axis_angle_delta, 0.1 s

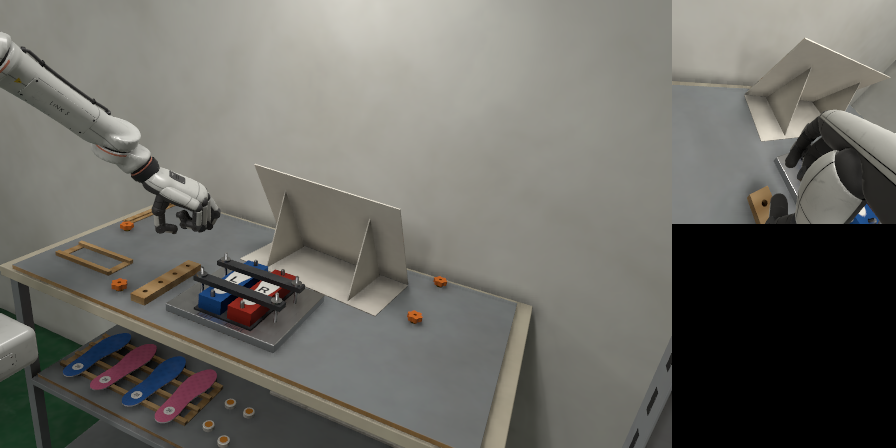R 580 -133 119, 13 5 -99, 65 -76 5, 25, tips 24 34 155, 24 99 156, 8 62 105, -14 57 94, -31 55 85. Base. Camera -339 -911 683, 85 36 -39, 43 -90 11

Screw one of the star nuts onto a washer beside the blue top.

position: 1.5 5.5 -0.2; rotation: -0.20 0.90 -0.40 1.3; gripper: 2.4; thumb: 0.0 0.0 0.0; index: 0.0 0.0 0.0; middle: 0.0 0.0 0.0; ring: 0.0 0.0 -0.1; little: 0.0 0.0 0.0
base: 0.0 0.0 0.0
